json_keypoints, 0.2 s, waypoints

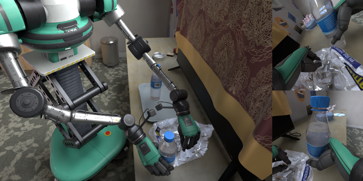R 619 5 57, 41 48 -78, 80 -59 6, 49, tips 31 15 124, 24 78 125, 5 79 125, -12 73 121, -27 77 109. L 631 132 35, 13 -9 -99, -84 53 -16, 0, tips 19 -46 124, 23 -58 128, 5 -50 126, -12 -47 122, -28 -49 109. Camera 789 -371 695, -53 61 -60, 76 65 0
{"right": {"points": [569.9, -52.9, 149.7, 591.5, 25.2, 54.6, 647.0, -15.8, 58.7], "thumb": [31.1, 14.6, 123.9], "index": [24.0, 78.1, 125.2], "middle": [5.0, 79.4, 125.1], "ring": [-12.3, 73.4, 120.9], "little": [-27.2, 77.0, 108.9]}, "left": {"points": [615.8, 142.2, 153.6, 623.0, 136.9, 33.5, 639.7, 126.4, 36.6], "thumb": [19.4, -45.6, 123.9], "index": [23.3, -58.4, 127.8], "middle": [5.2, -50.1, 126.3], "ring": [-12.3, -47.4, 122.0], "little": [-27.9, -49.3, 109.2]}}

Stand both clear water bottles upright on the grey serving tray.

{"right": {"points": [569.9, -61.4, 147.6, 599.1, 7.1, 49.8, 641.3, -26.2, 53.9], "thumb": [20.4, 56.5, 111.2], "index": [20.2, 57.1, 121.3], "middle": [5.2, 69.6, 122.5], "ring": [-12.1, 70.9, 120.4], "little": [-27.2, 76.8, 108.9]}, "left": {"points": [617.1, 151.2, 153.8, 624.6, 147.8, 33.7, 641.4, 137.3, 36.7], "thumb": [20.5, -82.5, 101.3], "index": [17.5, -25.0, 112.2], "middle": [4.9, -37.3, 118.2], "ring": [-12.3, -47.3, 122.0], "little": [-27.8, -49.3, 109.2]}}
